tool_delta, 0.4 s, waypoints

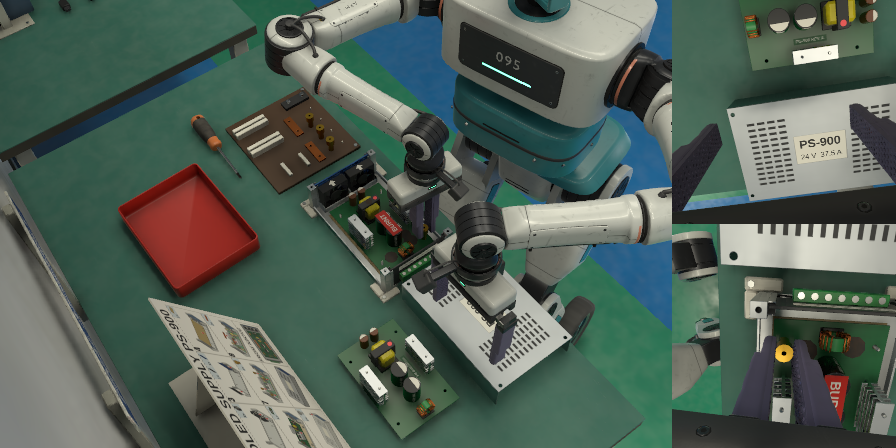R 73 1216 846, 0 100 0, -87 0 -49, 16. L 123 1099 576, 0 100 0, -56 0 83, 128. Base. Camera 1267, -6 81 58, 100 8 0

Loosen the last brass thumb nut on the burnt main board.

R500500501499500607515 L500500500 B499500500
